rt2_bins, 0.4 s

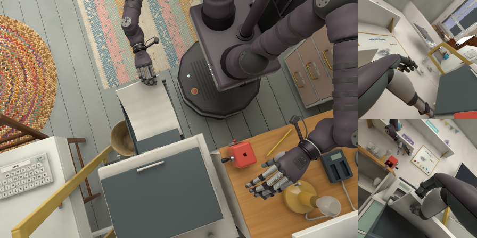R 468 91 138, 1 83 -56, 1 56 83, 6, tips 15 29 139, 21 51 139, 4 49 139, -12 45 134, -27 49 120. L 257 593 449, 67 21 -71, -68 -21 -71, 114, tips 15 25 137, 21 -109 141, 4 -109 140, -13 -110 136, -28 -111 118. Camera 470 458 1201, -5 -15 -99, -94 33 0

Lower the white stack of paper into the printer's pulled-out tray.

0 128 148 104 118 137 120 255 128 128 128 128 128 128 128 128 128 128 128 128 128 128 128 128 128 128 128 128 128 0 128 128 128 128 128 128 128 128 128 128 128 128 128 128 128
